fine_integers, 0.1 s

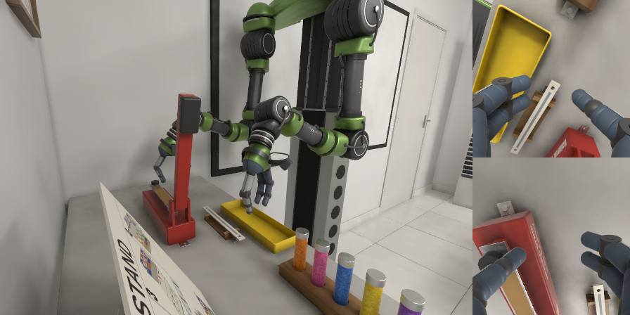R 510 -150 899, 0 0 -100, -99 13 0, 57, tips 0 -36 145, 12 39 146, -12 39 146. L 421 235 929, 0 0 -100, 92 39 0, 42, tips 0 30 146, 12 -29 147, -12 -29 147. Base. Camera 764 662 1176, -53 -81 -23, -84 54 2
51006,-14981,89904,20670,-23640,-62,5734,0,-3552,14493,1152,3892,14641,-1151,3893,14641,42098,23521,92861,-17284,-26183,30,4247,0,3044,14574,1152,-2913,14664,-1152,-2913,14664,0,0,0

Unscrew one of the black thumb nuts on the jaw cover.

53090,-17300,89939,20631,-23642,-49,6147,0,-3988,14557,1151,3856,14658,-1151,3856,14658,42135,23545,92839,-17278,-26174,42,4305,0,3071,14578,1152,-2990,14714,-1151,-2990,14714,18,8,4
